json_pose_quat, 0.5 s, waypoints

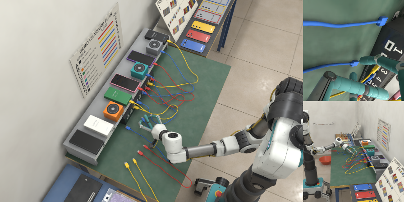R 610 -104 12, 73 -42 -54, 47 -27 84, 49, tips 0 53 154, 17 10 199, -17 10 200. Base. Camera 223 572 1385, 25 -49 -83, -90 -44 -1
{"arm": {"position": [0.610, -0.104, 0.012], "rotation": [0.414, 0.759, 0.442, 0.239], "gripper": 0.049, "thumb": [0.000, 0.053, 0.154], "index": [0.017, 0.010, 0.199], "middle": [-0.017, 0.010, 0.200]}, "base": [0.000, 0.000, 0.000]}

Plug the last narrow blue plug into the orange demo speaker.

{"arm": {"position": [0.615, -0.106, 0.002], "rotation": [0.411, 0.755, 0.449, 0.244], "gripper": 0.045, "index": [0.013, 0.007, 0.200], "middle": [-0.012, 0.008, 0.201]}, "base": [0.000, 0.001, 0.000]}
